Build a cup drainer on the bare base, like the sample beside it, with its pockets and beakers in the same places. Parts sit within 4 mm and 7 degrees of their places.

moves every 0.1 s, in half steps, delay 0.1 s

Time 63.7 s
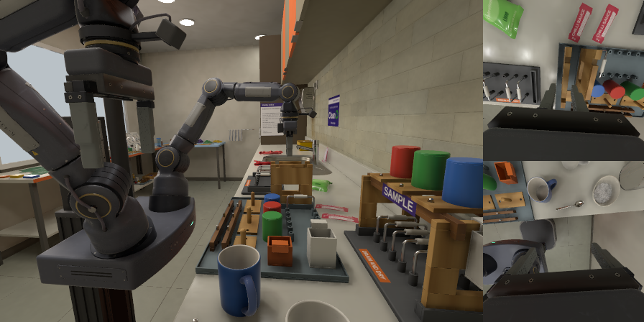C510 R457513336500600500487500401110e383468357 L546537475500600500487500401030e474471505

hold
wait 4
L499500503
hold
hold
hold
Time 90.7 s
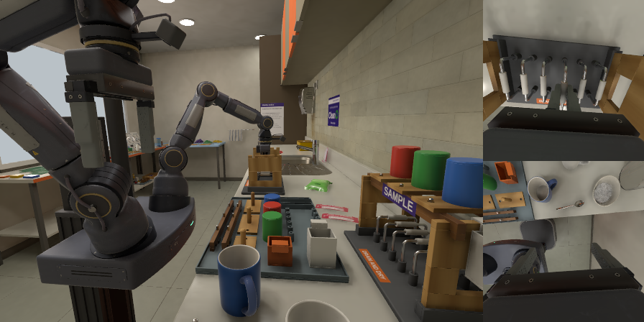C510 R457513336500600500487500401110e383468357 L529565539500600500487500401011e460471524

hold
hold
L498512501
L498522501
L498528501
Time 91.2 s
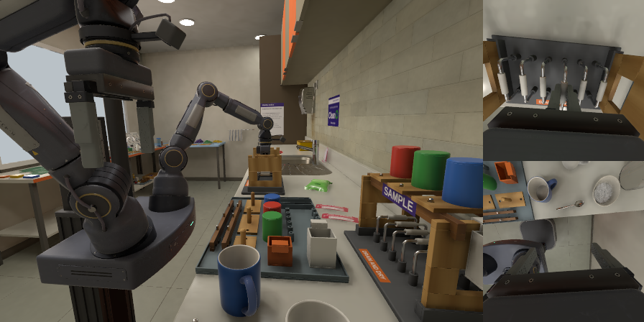C510 R457513336500600500487500401110e383468357 L529566539500600500487500401011e461471525

L498528501
L498520501
hold
L498506501
hold
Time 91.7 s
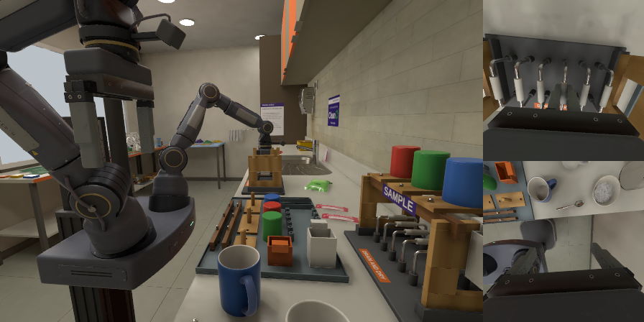C510 R457513336500600500487500401110e383468357 L529569539500600500487500401011e462472525

L498506501500500500510
hold
hold
hold
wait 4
L498470501
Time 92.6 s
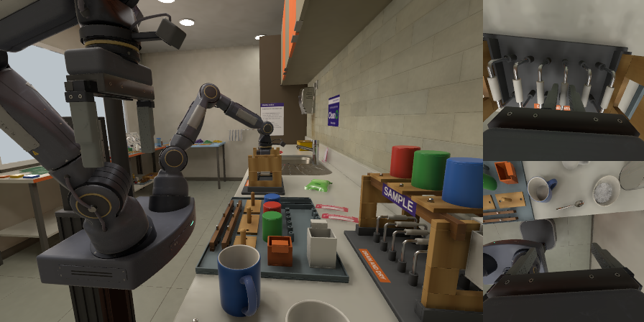C510 R457513336500600500487500401110e383468357 L529570539500600500487500401021e462473525

L497440499500502500503
L496412489500506500500
L491402476500512500500
L484402457500522500500
L477416438500532500500
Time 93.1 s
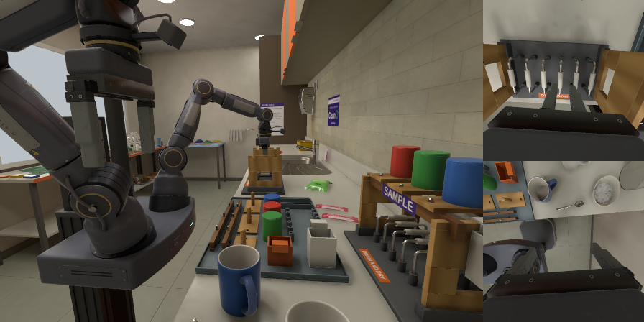C510 R457513337500600500487500401110e383468357 L528552536500600500481500402024e456468523

L474426426500538500500
L470436421500538500500
L470452415500538500500
L468470410499538503500
L468490403499540503500
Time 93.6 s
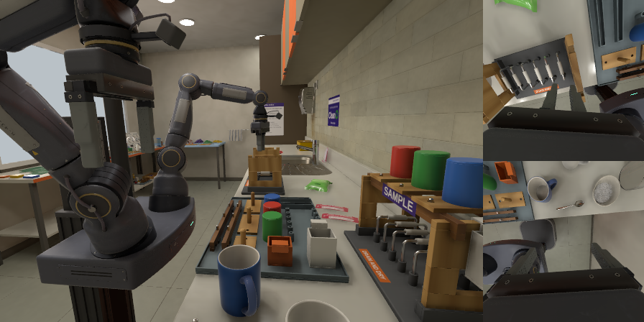C510 R457513336500600500487500401110e383468357 L521536516501600500450501414024e444463518

L465508402500538500500
L464522398500538500500
L464528398500538500500
L466534399498540501500
L468534403498538501500
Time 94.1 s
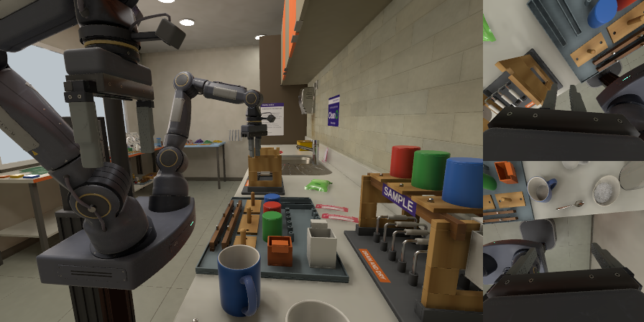C510 R457513336500600500487500401110e383468357 L511541488500600501421501439024e441461516

L467536401498538501500
L465536402498538501500
L465538402498538501500
L467536401499538498500e550510485
L467536401499538498500
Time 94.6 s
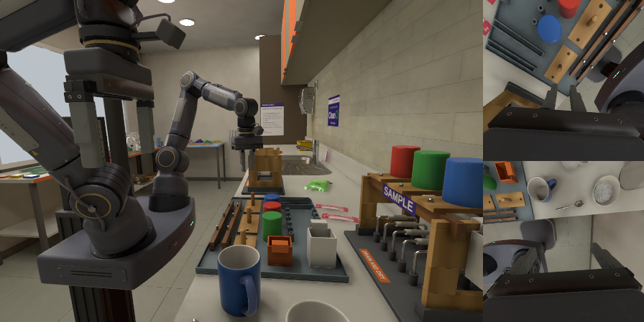C510 R457513336500600500487500401110e383468357 L503550465500600500406500466024e448462514

L466536404498538501500
L465536402498538501500
L466536404500538500500
L468540405500538500500
L469546413498534501500
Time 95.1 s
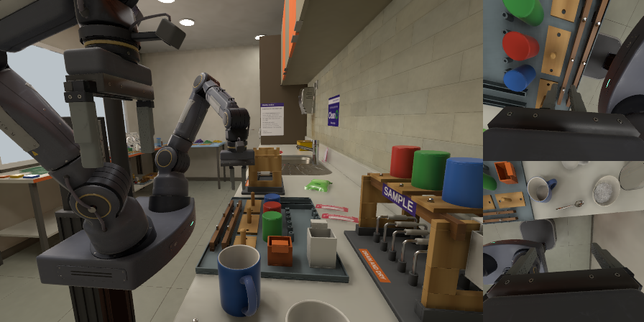C510 R457513336500600500487500401110e383468357 L493561437500600501400500504024e467467501

L479556444498522501500
L490558478
L497538499
L499514503
hold
